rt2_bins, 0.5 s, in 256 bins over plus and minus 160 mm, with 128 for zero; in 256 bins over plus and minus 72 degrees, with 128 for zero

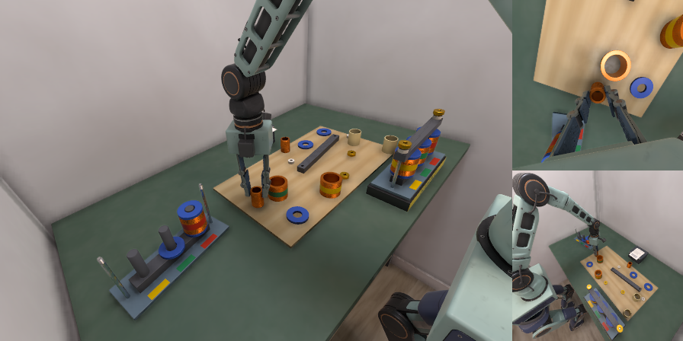R 521 71 870, 0 0 -100, -81 -58 0, 33. Base. Camera 129 384 1276, 64 -52 -57, -68 -73 -9

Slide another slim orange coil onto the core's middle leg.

0 129 134 202 128 128 129 204 128 128 128
